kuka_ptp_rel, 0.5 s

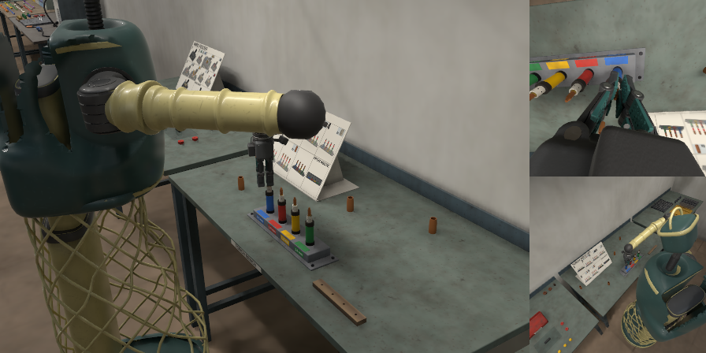R joints 94 34 69 130 80 74 99, 498 -29 154, 0 0 -100, 4 100 0, 8. Torso joints 817. Base. Camera 252 -1682 957, 13 89 -43, 98 -17 -5

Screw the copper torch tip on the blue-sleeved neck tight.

PTP_REL {A1 -1.12, A2 -0.40, A3 1.53, A4 -0.68, A5 0.23, A6 1.02, A7 34.47}
GRIP(0.0)
